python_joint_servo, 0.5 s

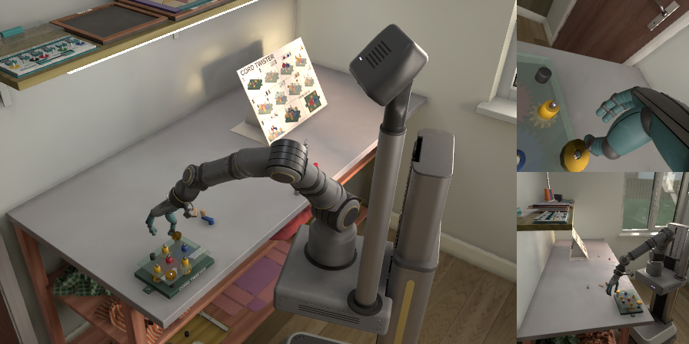R joints -60 35 -61 112 77 29 -61, 532 87 64, 0 0 -100, 98 19 0, 33, tips 16 22 103, 20 67 105, 6 68 106. Torso joints 458. Base. Camera -91 1171 1110, 25 -79 -57, -95 -30 0
arm.servo_j([-1.044, 0.608, -1.070, 1.955, 1.340, 0.503, -1.061])
arm.gripper.move(0.033)
arm.move_thumb(0.016, 0.022, 0.103)
arm.move_index(0.020, 0.067, 0.105)
arm.move_middle(0.006, 0.068, 0.106)
torso.move(0.458)
base.move(0.000, 0.000, 0.000)

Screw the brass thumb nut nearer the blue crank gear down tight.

arm.servo_j([-1.130, 0.529, -1.096, 2.055, 1.328, 0.439, -1.079])
arm.gripper.move(0.049)
arm.move_thumb(0.009, 0.005, 0.105)
